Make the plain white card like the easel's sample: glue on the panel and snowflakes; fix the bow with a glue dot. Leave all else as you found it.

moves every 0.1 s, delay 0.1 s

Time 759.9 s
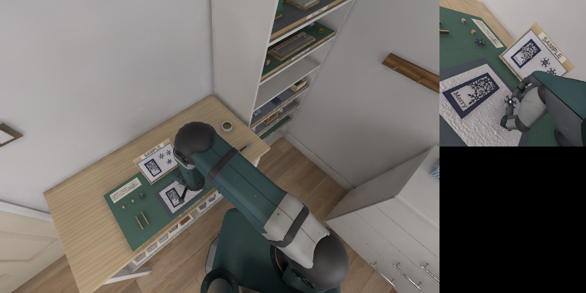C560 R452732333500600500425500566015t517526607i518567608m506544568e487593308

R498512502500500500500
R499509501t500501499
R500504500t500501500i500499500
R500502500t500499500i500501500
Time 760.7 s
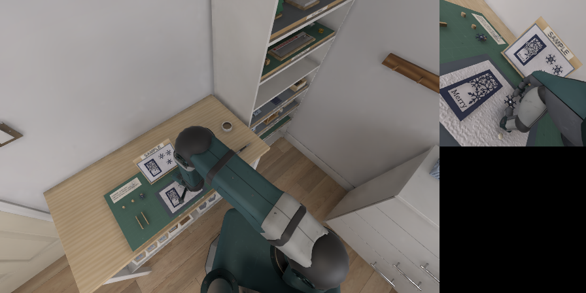C560 R451737334500600500425500566019t517522607i518569607m506544568e486598308

hold
Rm500500503
Rt500501500m500500502
hold
Rm500500501
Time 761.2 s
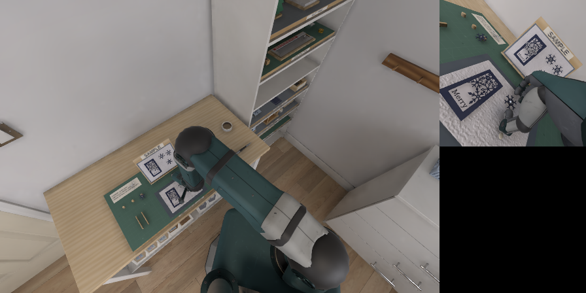C560 R451737334500600500425500566024t516520606i516575607m506543574e486598308

hold
R500499500i499500501
R499492500
R496486499500499500500i500499500
R483488494499496499500i500498500
R468494488499494498500
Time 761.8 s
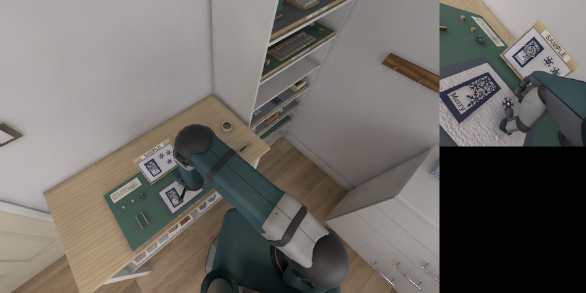C560 R451735334500600500425500566023t516521606i516576608m506543574e486595308

R457497484498492498500
R451497482498491498500
R449496481498491498500
R449496480498491497500
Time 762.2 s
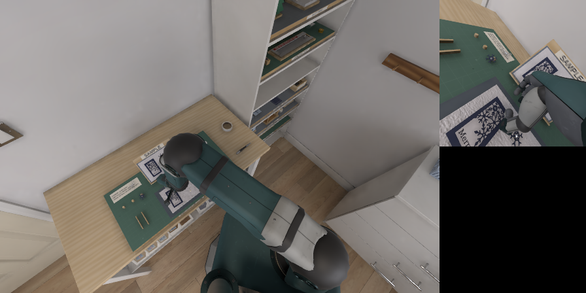C560 R436732329503600498419504558023t516521606i516574608m506543574e480595300

R450496480498492497500
R452496481499493498500
R462497485499494499500
R474497489499496499500
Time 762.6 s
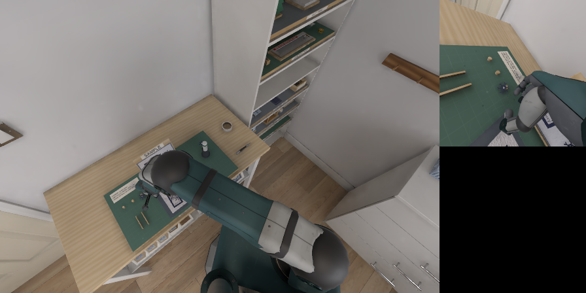C560 R412731320509600496412510546023t516521606i516574608m506543574e474599292

R486499494
R493499497
hold
hold
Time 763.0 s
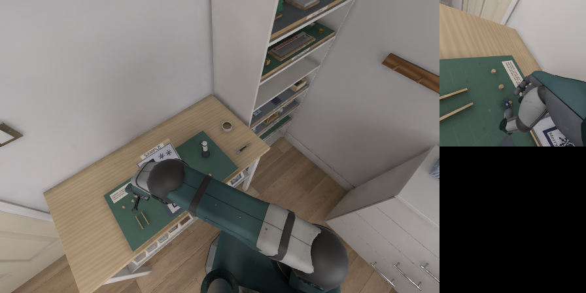C560 R405730317510599495410511543023t516521606i516574608m506543574e472602289

hold
hold
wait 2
R505501506499501498500
R508503513498502495500
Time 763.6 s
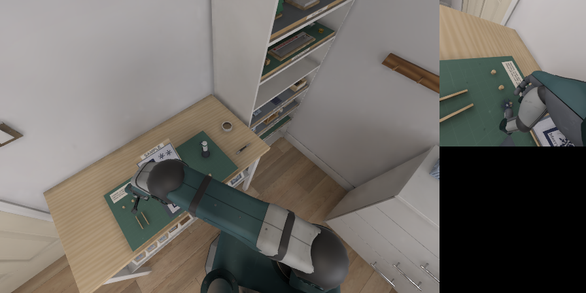C560 R404730317510599495410511543023t516521606i516574608m506543574e472602289

R507505512498502496500
R505506508499502497500
R503507504
R502508501
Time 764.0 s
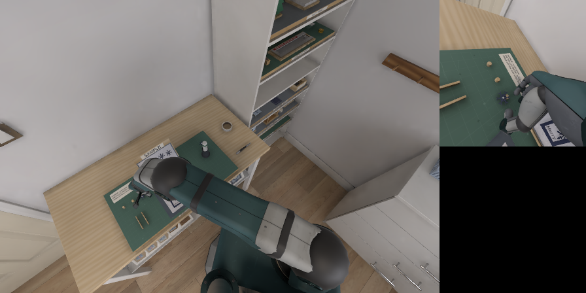C560 R407732321515599492412517545023t516521606i516574608m506543574e473605292

R502506498500500500500
R502502495
R503500492500499500500
R503500492
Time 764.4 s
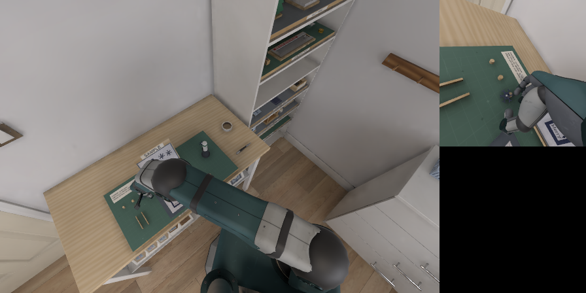C560 R408735320516598492412518545023t516521606i516574608m506543574e473606292

R503501493500499500500
R503501493500499500500
R503502492500499500500
R503502492500499500500
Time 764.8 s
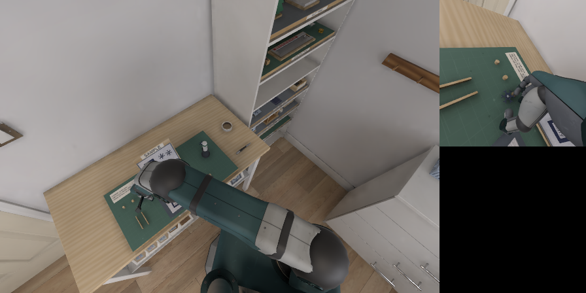C560 R409735317515599492412517543022t516521606i516574608m506543574e473605290

R501497494500499501500
R499493496501499502500
R497494497502499504500
R497498496502499505500
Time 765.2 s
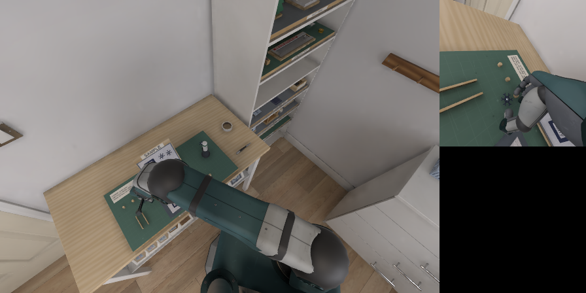C560 R409733315513599494411514542023t516521606i516574608m506543574e472603289

R497500495503499506500
R496500496503499506500
R497500496502499505500
R498500497502499504500
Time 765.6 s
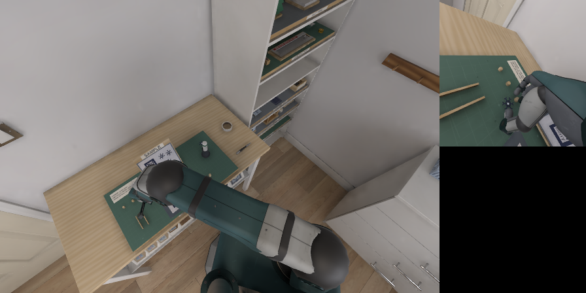C560 R407733313505600498409505541023t516521606i516574608m506543574e472602288

R499501498501500503500
R499501498501500502500
hold
hold
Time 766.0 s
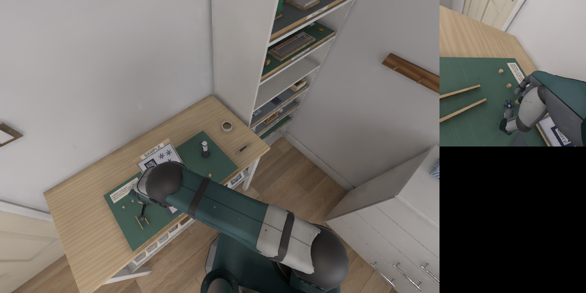C560 R407733312500600500409501541023t516521606i516574608m506543574e472602288

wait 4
R500506504500501501500
R501512507
R501513505500501500500
R500510503
